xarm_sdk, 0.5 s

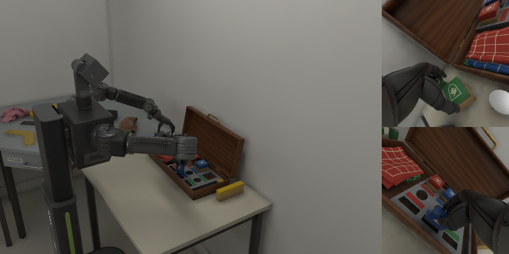R 469 -113 98, 5 0 -100, 100 4 5, 10, tips 13 29 104, 17 51 105, 3 52 104, -11 50 102, -23 50 92. L 600 262 85, 0 0 -100, -86 51 0, 67, tips 13 0 104, 18 -79 105, 3 -79 105, -11 -79 102, -24 -80 90. Base. Camera -367 -1466 1048, 50 75 -42, 84 -55 2
right.set_servo_cartesian([468.9, -112.7, 97.8, 177.2, 0.0, 92.2])
right.set_gripper_position(102)
right.move_thumb(12.7, 28.9, 103.8)
right.move_index(17.2, 50.7, 104.9)
right.move_middle(3.1, 51.7, 104.3)
right.move_ring(-10.9, 50.4, 101.9)
right.move_little(-22.9, 49.6, 92.1)
left.set_servo_cartesian([599.9, 262.1, 84.6, -179.8, 0.2, -120.5])
left.set_gripper_position(704)
left.move_thumb(12.8, 0.4, 104.3)
left.move_index(18.0, -78.9, 105.2)
left.move_middle(2.9, -78.9, 105.1)
left.move_ring(-10.7, -79.5, 102.0)
left.move_little(-23.5, -80.4, 89.7)
base.move(0.0, 0.0, 0.0)

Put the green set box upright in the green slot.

right.set_servo_cartesian([469.0, -114.3, 97.2, 177.2, -0.1, 92.1])
right.set_gripper_position(0)
right.move_thumb(12.3, 42.6, 98.6)
right.move_index(17.3, 42.1, 101.8)
right.move_middle(3.3, 50.1, 103.3)
right.move_ring(-10.1, 47.1, 101.0)
right.move_little(-22.9, 49.5, 92.1)
left.set_servo_cartesian([599.3, 260.2, 83.8, -179.9, 0.1, -120.6])
left.set_gripper_position(705)
left.move_thumb(12.8, 0.5, 104.4)
left.move_index(17.9, -78.7, 105.2)
left.move_middle(2.9, -78.6, 105.1)
left.move_ring(-10.7, -79.3, 102.0)
left.move_little(-23.0, -79.9, 89.7)
base.move(0.2, -0.2, 0.0)
